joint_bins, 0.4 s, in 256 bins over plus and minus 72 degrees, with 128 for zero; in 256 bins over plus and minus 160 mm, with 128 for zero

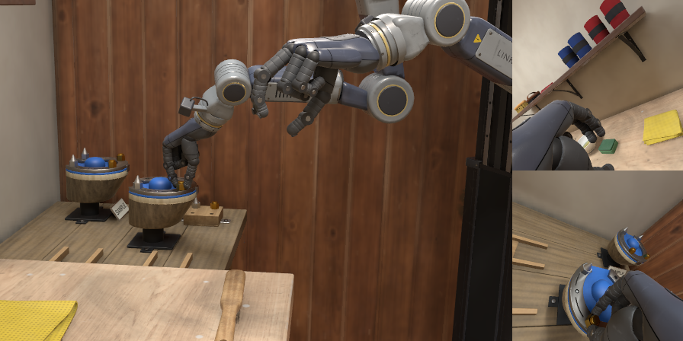R joints 2 -4 13 95 -26 -66 50, 403 -369 143, 0 0 -100, 52 -85 0, 3, tips 12 35 124, 16 60 125, 7 45 62, -10 42 56, -22 42 51. L joints -13 -13 10 129 5 -49 -1, 453 169 361, 50 -7 -87, -86 7 -50, 36, tips 15 -21 125, 24 -72 125, 6 -72 125, -10 -40 66, -21 -39 59. Torso joints 820. Base. Camera 847 976 501, -40 -89 -23, -91 41 2

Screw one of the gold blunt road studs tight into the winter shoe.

125 142 124 115 112 100 172 0 129 128 128 128 128 128 128 128 128 127 129 128 128 128 128 128 128 128 128 128 128 128 95 128 128 128 128 128 128 128 128 128 128 128 128 128 128 128 128 128 128 128
